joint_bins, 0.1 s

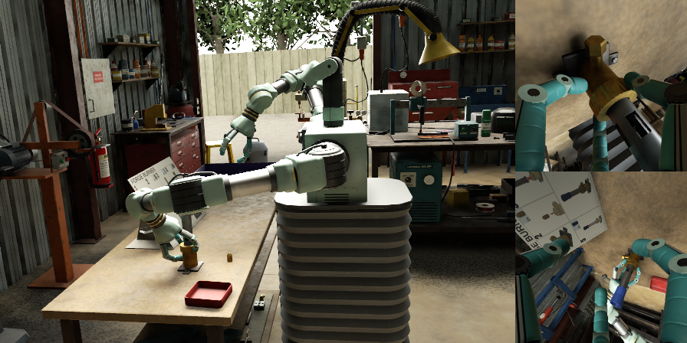R joints -15 124 34 138 -99 61 101, 413 -249 325, 52 17 -84, -62 75 -23, 81, tips 0 -49 147, 42 24 147, -42 24 147. L joints 85 25 -102 72 -78 85 -55, 510 62 67, -34 -46 -82, 46 -84 28, 53, tips 0 38 146, 23 -13 143, -32 -21 146. Torso joints 405. Base. Camera 22 1475 653, 16 -96 -22, -99 -15 -5

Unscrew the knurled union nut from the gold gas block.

128 128 128 128 128 128 128 147 128 128 128 128 128 128 128 128 128 126 139 131 148 124 106 168 50 128 131 131 132 126 134 124 126 133 128 128 128 128
